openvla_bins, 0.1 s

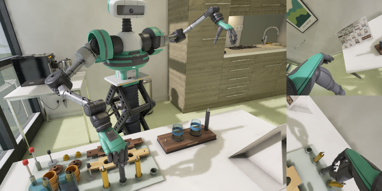R -85 246 595, 5 92 39, 67 25 -70, 7, tips 15 31 124, 16 62 125, 7 44 67, -10 41 59, -21 40 53. L 525 -348 1042, 5 92 38, -61 -28 74, 96, tips 15 12 123, 21 -106 124, 4 -106 125, -13 -107 122, -28 -104 102. Base. Camera 1309, -5 -92 -38

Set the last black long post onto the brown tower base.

128 121 125 128 128 128 0 128 128 128 128 128 128 128 128 127 128 128 128 128 128 128 128 128 128 128 128 128 255 128 128 128 128 128 128 128 128 128 128 128 128 128 128 128 128 128 128
